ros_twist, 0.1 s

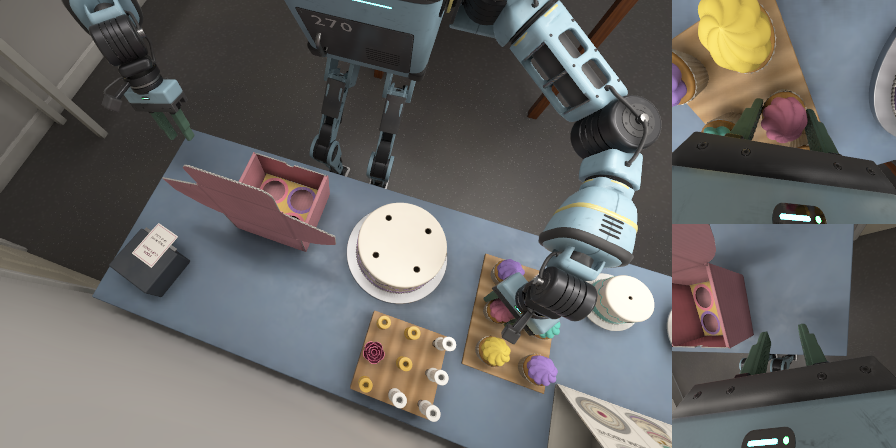R 428 -318 172, 25 24 -94, 12 -97 -22, 40. L 551 497 45, 6 -4 -100, -62 -79 0, 57. Base. Camera 732 191 819, -31 -13 -94, -33 94 -2

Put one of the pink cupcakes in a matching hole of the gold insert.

right_twist: {linear: {x: 0.000, y: 0.000, z: 0.000}, angular: {x: 0.00, y: 0.00, z: 0.00}}
right_gripper: {position: 0.040}
left_twist: {linear: {x: 0.000, y: 0.000, z: 0.046}, angular: {x: 0.00, y: 0.00, z: 0.00}}
left_gripper: {position: 0.057}
cmd_vel: {linear: {x: 0.000, y: 0.000}, angular: {z: 0.00}}
